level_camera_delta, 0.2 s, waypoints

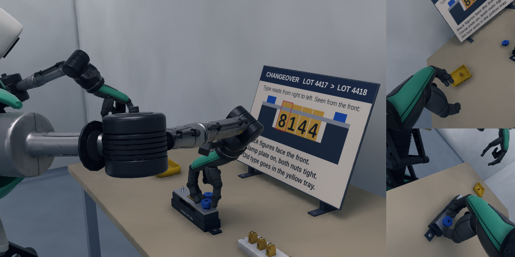R 15 444 980, 1 100 1, -71 0 70, 30, tips 15 24 124, 24 69 125, 6 69 125, -10 40 66, -22 39 59. L -227 346 1290, 0 100 -1, -87 0 -49, 51, tips 15 -14 124, 23 -80 126, 6 -79 125, -10 -40 66, -21 -39 59. Base. Camera 511, -1 27 96, 100 4 0

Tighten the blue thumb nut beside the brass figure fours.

R500500500499435500501t500499500i500500500m500500500r500500500l500500500 L500500500500500500501t500500500r500500500l500500499 B500500500
